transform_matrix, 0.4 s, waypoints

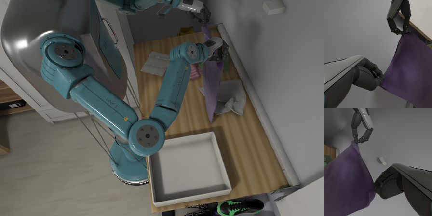R 518 -145 1296, 45 4 -89, 72 58 39, 0, tips 15 46 121, 20 54 124, 3 57 125. L 517 77 1296, 45 -4 -89, -77 50 -41, 0, tips 16 -46 122, 24 -51 124, 4 -54 125. Base. Camera 256 -713 1915, 1 55 -84, 98 -18 -11
right matrix: -0.533 0.719 0.446 0.518 0.815 0.578 0.042 -0.145 -0.228 0.386 -0.894 1.296; gripper: 0.000; thumb: 0.015 0.046 0.121; index: 0.020 0.054 0.124; middle: 0.003 0.057 0.125
left matrix: -0.463 -0.766 0.446 0.517 -0.866 0.498 -0.043 0.077 -0.189 -0.406 -0.894 1.296; gripper: 0.000; thumb: 0.016 -0.046 0.122; index: 0.024 -0.051 0.124; middle: 0.004 -0.054 0.125
base: 0.000 0.000 0.000

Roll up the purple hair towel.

right matrix: -0.529 0.712 0.462 0.557 0.817 0.575 0.050 -0.153 -0.230 0.404 -0.885 1.306; thumb: 0.018 0.062 0.114; index: 0.020 0.043 0.119; middle: 0.004 0.049 0.121
left matrix: -0.459 -0.755 0.469 0.556 -0.865 0.501 -0.039 0.072 -0.206 -0.424 -0.882 1.306; thumb: 0.018 -0.063 0.114; index: 0.020 -0.038 0.118; middle: 0.005 -0.046 0.121
